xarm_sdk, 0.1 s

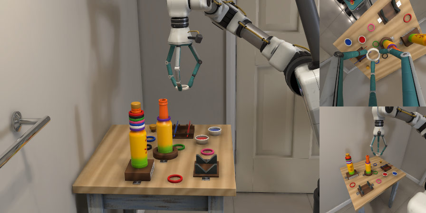R 533 -79 232, 0 0 -100, 91 42 -1, 41, tips 0 -26 199, 25 15 199, -22 13 199. Camera 337 1419 636, 17 -94 -30, -98 -17 -5
arm.set_servo_cartesian([532.5, -78.7, 232.5, -179.7, 0.2, 115.0])
arm.set_gripper_position(201)
arm.move_thumb(0.0, -26.1, 198.8)
arm.move_index(25.4, 15.1, 199.1)
arm.move_middle(-22.0, 13.1, 199.0)

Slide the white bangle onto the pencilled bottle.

arm.set_servo_cartesian([578.4, -18.7, 233.2, -180.1, 0.1, 115.0])
arm.set_gripper_position(130)
arm.move_thumb(0.0, -13.9, 195.7)
arm.move_index(9.0, 5.0, 194.5)
arm.move_middle(-7.4, 4.6, 194.5)
